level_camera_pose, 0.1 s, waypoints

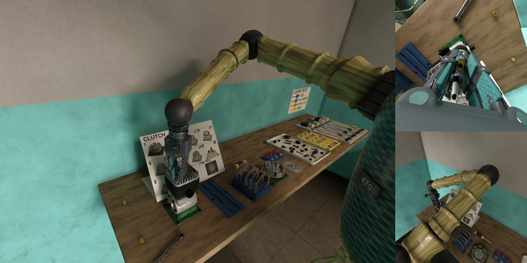R -53 417 549, -1 100 0, -97 -1 26, 18. Base. Camera 642, 2 41 91, 100 -4 0
R487604387499600500403499526018 B500500500

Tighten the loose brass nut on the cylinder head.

R487603387499600501401499483018
